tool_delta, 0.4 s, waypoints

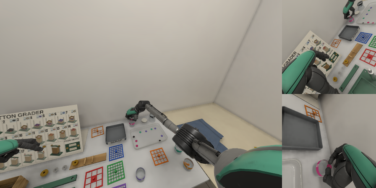R -65 560 567, 5 99 13, -93 0 36, 2, tips 18 34 106, 19 58 107, 7 44 68, -10 41 60, -22 40 54. L -397 366 156, -1 100 1, -11 1 -99, 96, tips 15 12 123, 24 -105 124, 6 -106 125, -10 -40 66, -22 -39 60. Base. Camera 617, 1 48 87, 100 -2 0

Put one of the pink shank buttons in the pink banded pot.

R501500505500500500498t500501499i501497498m500500501r500500501l501500501 L500500500t500500500i499500500r500500500l501500500 B500500500
